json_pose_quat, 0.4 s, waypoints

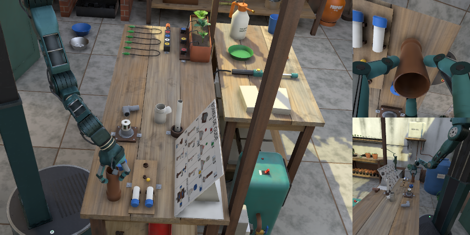R 156 -506 124, 0 0 -100, -71 70 0, 48, tips 0 -31 152, 28 16 152, -29 17 152. Base. Camera -169 -1426 1253, 41 64 -65, 87 -48 7
{"arm": {"position": [0.156, -0.506, 0.124], "rotation": [0.002, 0.387, -0.922, 0.000], "gripper": 0.048, "thumb": [0.000, -0.031, 0.152], "index": [0.028, 0.016, 0.152], "middle": [-0.029, 0.017, 0.152]}, "base": [0.000, 0.000, 0.000]}

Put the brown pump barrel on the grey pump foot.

{"arm": {"position": [0.157, -0.505, 0.128], "rotation": [0.005, 0.392, -0.920, 0.004], "gripper": 0.027, "thumb": [0.000, 0.009, 0.128], "index": [-0.019, -0.011, 0.113], "middle": [0.019, -0.011, 0.114]}}
